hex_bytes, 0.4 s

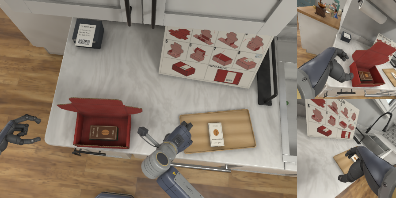R 108 948 162, 1 97 22, 79 -15 60, 72, tips 15 3 125, 24 90 126, 7 90 125, -10 40 66, -22 39 59. L -407 910 166, 88 47 12, 15 -4 -99, 52, tips 15 -13 124, 24 -80 125, 7 -81 125, -10 -40 66, -22 -39 59. Base. Camera 1990, 0 95 30, 100 -1 0

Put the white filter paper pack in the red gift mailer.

53EBDE89D875755B4E409800800800800800800800800800800800800800800800803800804800800800755800800800800800800800800800800800800800800800800800800
